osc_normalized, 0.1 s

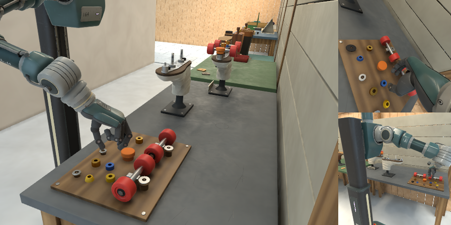R 466 -414 838, 1 0 -100, 82 57 1, 32, tips 15 24 124, 24 70 126, 6 70 125, -10 40 66, -21 39 60. Base. Camera 814 -921 1199, -32 86 -40, 93 36 5

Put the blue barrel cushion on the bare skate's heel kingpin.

[0.000, 0.000, 0.000, 0.000, 0.000, 0.000, 0.34, 0.000, 0.000, 0.000, 0.000, 0.000, 0.000, 0.000, 0.000, 0.000, 0.000, 0.000, 0.000, 0.000, 0.000, 0.000, 0.000, 0.000, 0.000]
